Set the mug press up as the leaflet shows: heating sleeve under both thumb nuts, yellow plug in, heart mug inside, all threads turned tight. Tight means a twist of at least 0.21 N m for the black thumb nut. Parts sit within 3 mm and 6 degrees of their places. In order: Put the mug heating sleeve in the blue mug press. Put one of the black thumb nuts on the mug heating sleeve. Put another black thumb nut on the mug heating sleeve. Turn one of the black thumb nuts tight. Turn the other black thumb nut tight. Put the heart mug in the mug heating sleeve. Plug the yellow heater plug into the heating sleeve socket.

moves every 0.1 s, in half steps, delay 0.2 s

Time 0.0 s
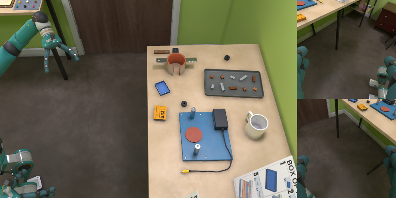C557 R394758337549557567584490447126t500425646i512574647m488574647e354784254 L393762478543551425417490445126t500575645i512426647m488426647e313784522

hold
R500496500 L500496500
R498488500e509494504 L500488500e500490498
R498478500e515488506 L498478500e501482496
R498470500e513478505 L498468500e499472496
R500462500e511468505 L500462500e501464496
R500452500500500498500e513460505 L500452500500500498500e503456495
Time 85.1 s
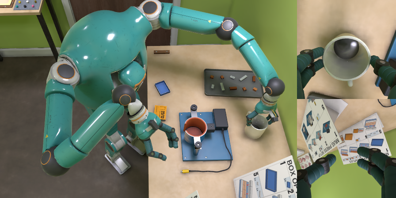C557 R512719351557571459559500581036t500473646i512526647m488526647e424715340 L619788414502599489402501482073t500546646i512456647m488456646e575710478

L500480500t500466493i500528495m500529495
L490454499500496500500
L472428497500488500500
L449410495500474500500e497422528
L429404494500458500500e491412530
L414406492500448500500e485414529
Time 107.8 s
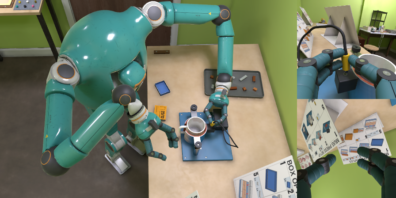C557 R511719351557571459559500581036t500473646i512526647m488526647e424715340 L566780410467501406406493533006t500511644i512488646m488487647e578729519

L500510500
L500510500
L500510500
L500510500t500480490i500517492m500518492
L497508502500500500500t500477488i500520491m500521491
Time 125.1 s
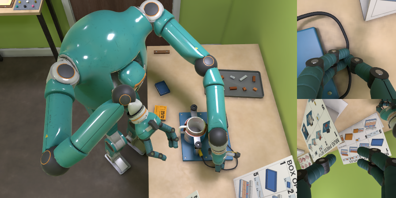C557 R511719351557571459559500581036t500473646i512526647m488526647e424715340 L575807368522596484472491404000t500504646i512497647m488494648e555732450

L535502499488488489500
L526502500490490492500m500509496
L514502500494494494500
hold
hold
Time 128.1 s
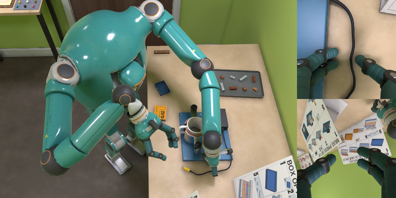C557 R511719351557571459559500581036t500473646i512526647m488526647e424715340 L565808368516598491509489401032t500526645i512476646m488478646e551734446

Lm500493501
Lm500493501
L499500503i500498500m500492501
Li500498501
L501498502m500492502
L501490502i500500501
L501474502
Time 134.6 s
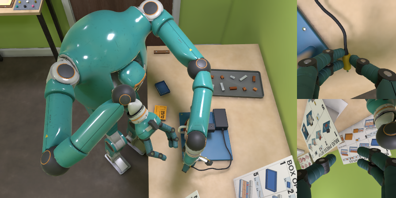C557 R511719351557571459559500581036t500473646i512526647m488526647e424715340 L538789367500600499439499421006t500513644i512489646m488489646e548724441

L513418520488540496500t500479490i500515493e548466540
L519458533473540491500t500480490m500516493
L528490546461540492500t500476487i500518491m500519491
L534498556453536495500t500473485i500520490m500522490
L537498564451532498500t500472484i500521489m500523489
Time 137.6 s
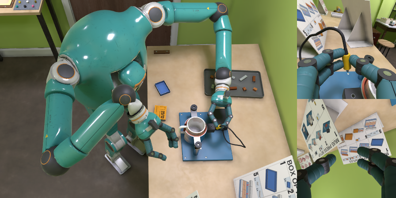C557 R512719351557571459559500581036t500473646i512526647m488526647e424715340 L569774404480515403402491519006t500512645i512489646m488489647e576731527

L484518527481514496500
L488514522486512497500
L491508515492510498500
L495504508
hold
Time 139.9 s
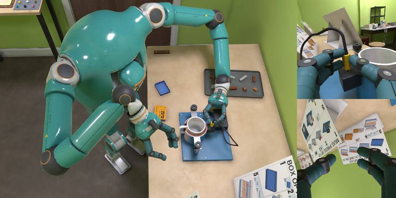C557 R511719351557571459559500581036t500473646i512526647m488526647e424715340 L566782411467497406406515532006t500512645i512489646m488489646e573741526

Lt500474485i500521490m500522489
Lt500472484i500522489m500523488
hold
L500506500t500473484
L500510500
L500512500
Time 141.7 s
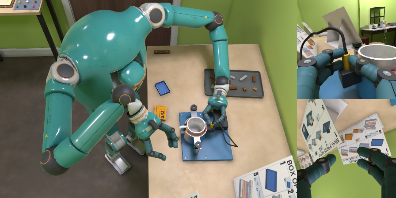C557 R511719351557571459559500581036t500473646i512526647m488526647e424715340 L566784411467496406407515532005t500511644i512489646m488489646e573743525

L500508500
L500504500
L500500500
L500496500
L500494500
Lt500478488i500518491m500519491
Lt500478489i500517492
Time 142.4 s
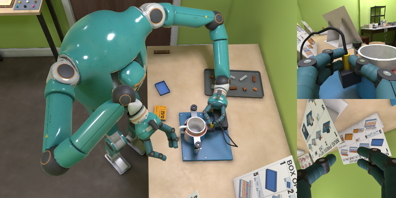C557 R512719351557571459559500581036t500473646i512526647m488526647e424715340 L566784411467498406406515532005t500511644i512489646m488489646e573742526

Lt500476487i500519491m500521490
Lt500475486i500520490
Lt500482490i500514493m500515492
Lt500496498i500502498m500502498
Lt500507501i500493500m500494500
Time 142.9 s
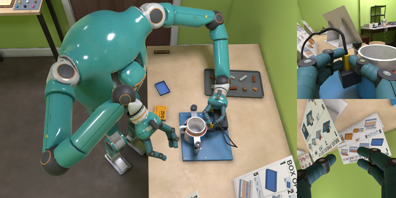C557 R512718351557571459559500581036t500473646i512526647m488526647e424715340 L566784411467498406406515532005t500512644i512489646m488489646e573742526

Lt500509501i500491501m500492500
Lt500509502i500490502m500492501
Lt500504501i500496501m500496501
hold
L501504504
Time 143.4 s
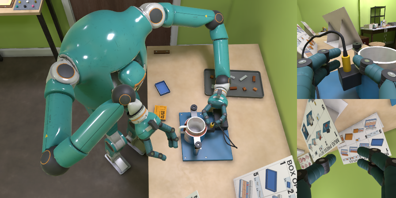C557 R511719351557571459559500581036t500473646i512526647m488526647e424715340 L566783411467497406406515532022t500520646i512481647m488481647e573741526

L505504516m500501500
L511502531
L515494545t500499500
L519484555
L523476568
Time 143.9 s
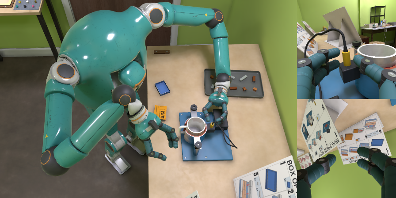C557 R512719351557571459559500581036t500473646i512526647m488526647e424715340 L568783417467498406406515532022t500520646i512481647m488481647e573739530

L526470576
L524472570
L519478555
L510490529
L504496509
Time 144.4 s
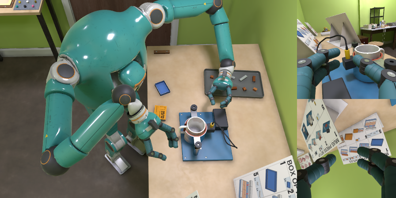C557 R511719351557571459559500581036t500473646i512526647m488526647e424715340 L574776434467498405406515532021t500520646i512481647m488481647e571728541

L500500500
hold
hold
hold
hold
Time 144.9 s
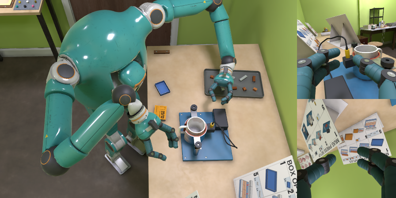C557 R511719351557571459559500581036t500473646i512526647m488526647e424715340 L574776436467498406406515532021t500520646i512481647m488481647e571727542

hold
hold
hold
hold
hold
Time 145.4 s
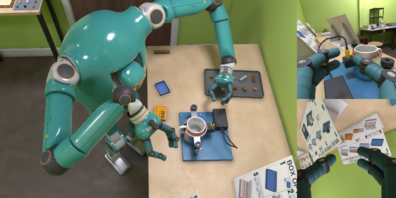C557 R512719351557571459559500581036t500473646i512526647m488526647e424715340 L574776436467498406406515532021t500520646i512481647m488481647e571727542

done
